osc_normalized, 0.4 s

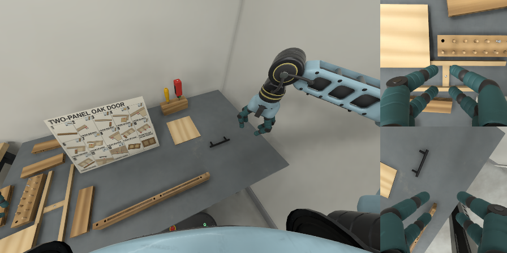R 397 -273 301, 1 0 -100, -70 -71 -1, 38, tips 19 -28 131, 19 27 131, -19 27 131, -19 -28 131. L 236 645 152, 0 1 -100, 96 29 0, 15, tips 19 16 131, 19 -15 131, -19 -16 131, -19 16 131. Base. Camera 123 -17 667, 63 -6 -78, -10 -99 -1

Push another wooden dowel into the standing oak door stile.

[0.020, 0.044, 0.003, -0.011, 0.005, 0.000, 0.30, 0.000, 0.000, 0.000, 0.000, 0.000, 0.000, 0.000, 0.000, 0.000, 0.000, 0.000, 0.000, 0.018, 0.039, -0.031, -0.011, 0.005, 0.000, 0.73, 0.000, 0.000, 0.000, 0.000, 0.000, 0.000, 0.000, 0.000, 0.000, 0.000, 0.000, 0.000, 0.204, 0.439, 0.008]
